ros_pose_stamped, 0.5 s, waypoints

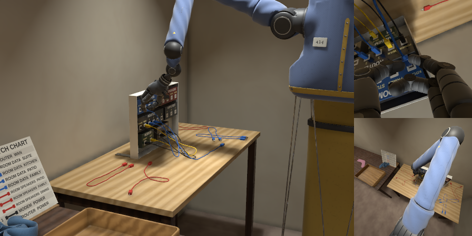R 397 -865 1096, 16 -60 -78, 94 -16 31, 0, tips 0 -28 165, 15 -1 170, -15 -25 119. Base. Camera 2126 532 1573, -80 -55 -23, -57 82 0
pose: {position: {x: 0.3973, y: -0.8650, z: 1.0955}, orientation: {x: 0.751, y: 0.571, z: -0.127, w: 0.306}}
gripper: {position: 0.0000}
thumb: {thumb_x: 0.0000, thumb_y: -0.0282, thumb_z: 0.1653}
index: {index_x: 0.0152, index_y: -0.0011, index_z: 0.1700}
middle: {middle_x: -0.0152, middle_y: -0.0254, middle_z: 0.1188}
base: {forward: 0.0000, left: 0.0000, turn_left: 0.000}

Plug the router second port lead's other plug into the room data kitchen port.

pose: {position: {x: 0.3990, y: -0.8724, z: 1.0940}, orientation: {x: 0.751, y: 0.575, z: -0.124, w: 0.299}}
gripper: {position: 0.0004}
thumb: {thumb_x: 0.0000, thumb_y: -0.0183, thumb_z: 0.1612}
index: {index_x: 0.0152, index_y: -0.0200, index_z: 0.1574}
middle: {middle_x: -0.0152, middle_y: -0.0254, middle_z: 0.1186}
